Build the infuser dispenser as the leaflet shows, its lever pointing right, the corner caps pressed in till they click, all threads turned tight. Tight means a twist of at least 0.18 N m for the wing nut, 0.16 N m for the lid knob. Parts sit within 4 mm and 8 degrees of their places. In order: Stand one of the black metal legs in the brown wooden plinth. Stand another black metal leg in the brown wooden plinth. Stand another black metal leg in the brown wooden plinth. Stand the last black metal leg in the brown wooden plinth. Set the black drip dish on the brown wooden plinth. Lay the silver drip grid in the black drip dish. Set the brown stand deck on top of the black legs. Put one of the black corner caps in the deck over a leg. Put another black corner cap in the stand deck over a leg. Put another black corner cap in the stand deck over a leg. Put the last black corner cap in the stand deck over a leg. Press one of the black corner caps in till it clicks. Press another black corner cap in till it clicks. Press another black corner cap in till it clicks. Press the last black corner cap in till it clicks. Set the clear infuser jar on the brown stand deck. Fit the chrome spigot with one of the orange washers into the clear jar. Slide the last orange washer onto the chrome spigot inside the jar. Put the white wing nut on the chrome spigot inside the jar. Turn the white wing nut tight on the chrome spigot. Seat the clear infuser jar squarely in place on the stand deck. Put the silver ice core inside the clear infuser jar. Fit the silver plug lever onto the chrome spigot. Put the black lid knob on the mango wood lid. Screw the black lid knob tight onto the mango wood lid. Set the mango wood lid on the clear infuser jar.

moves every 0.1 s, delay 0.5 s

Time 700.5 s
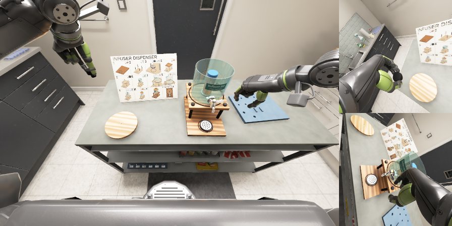C552 R571581330512598512430500572022t515522624i515572626m507544574r490540566l478539560e630550251 L424555349500600501576500435024t515474624i524437626m506435625r490457556l478459551e384530289 E500552

hold
hold
hold
hold
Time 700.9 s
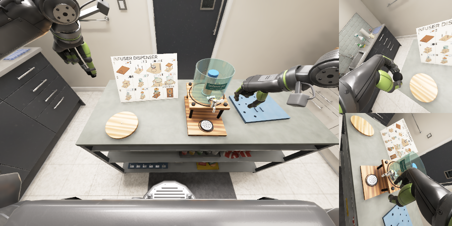C552 R570581330512599512430500572022t515522624i515572626m507544574r490540566l478539560e628550251 L424555349500600501576500435024t515474624i524437626m506435625r490457556l478459551e383530289 E500552

L500510498e498501498
L500523498e496502496
L500536498e495500494
L499544498e494506495
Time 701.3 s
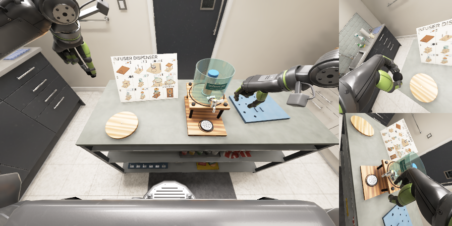C552 R571581330512599512430500572022t515522624i515572626m507544574r490540566l478539560e629550251 L424555349500600501576500435024t515474624i524437626m506435625r490457556l478459551e383530289 E500552

L499548497
L500549497
L500548498
L500548498
